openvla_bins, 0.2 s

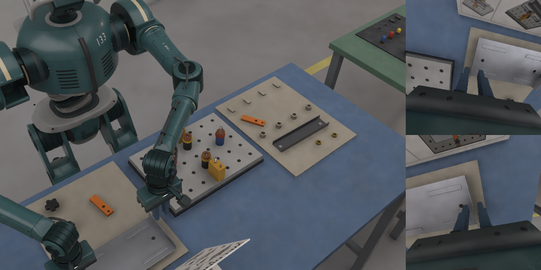R -322 375 1122, -3 69 72, -78 43 -45, 20. L -115 212 1191, -4 69 72, -79 42 -45, 20. Base. Camera 1971, 3 -69 -72

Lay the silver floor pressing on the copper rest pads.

128 133 133 128 128 128 47 128 151 149 126 127 127 46 128 128 128
